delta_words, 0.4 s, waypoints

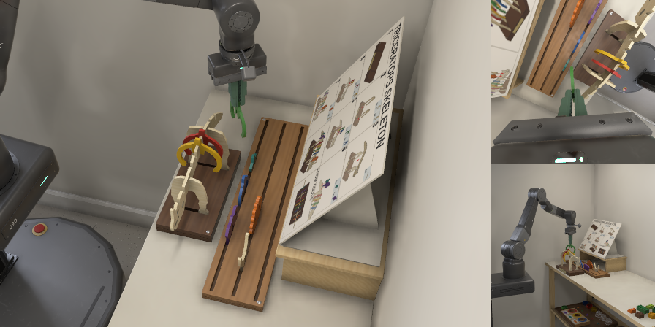R -15 864 916, 1 100 0, -94 1 -35, 5. Camera 1072, 0 76 65, 100 0 0

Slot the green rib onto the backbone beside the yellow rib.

R left 53 up 66 near 65 ccw 33 close 5
